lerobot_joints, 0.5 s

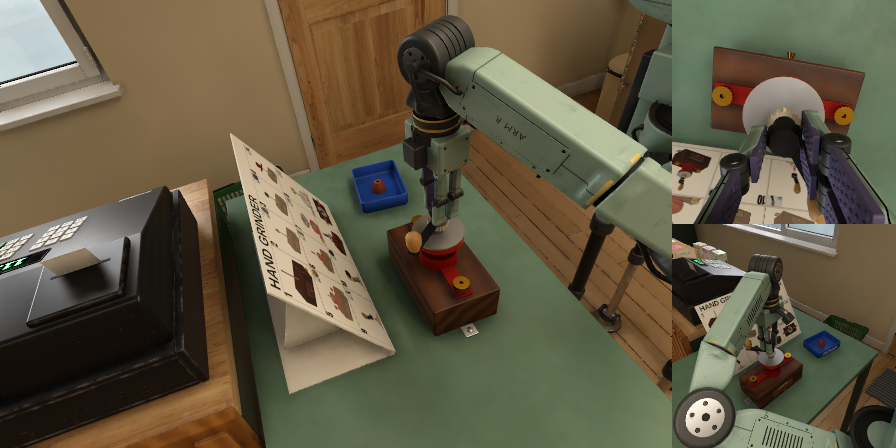R joints -38 112 61 103 60 111 105, 609 -133 204, 0 0 -100, 3 100 0, 28. Torso joints 556. Base. Camera 915 273 672, -23 -69 -69, -87 46 -17
{"j1.pos": -38.5, "j2.pos": 111.9, "j3.pos": 60.6, "j4.pos": 103.3, "j5.pos": 59.8, "j6.pos": 111.0, "j7.pos": 105.1, "grip.pos": 23, "t1.pos": 555.9, "forward.pos": 0.0, "left.pos": 0.0, "turn_left.pos": 0.0}

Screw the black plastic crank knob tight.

{"j1.pos": -36.7, "j2.pos": 108.8, "j3.pos": 58.4, "j4.pos": 103.5, "j5.pos": 62.0, "j6.pos": 114.0, "j7.pos": 153.2, "grip.pos": 0, "t1.pos": 555.4, "forward.pos": 0.0, "left.pos": 0.0, "turn_left.pos": 0.0}
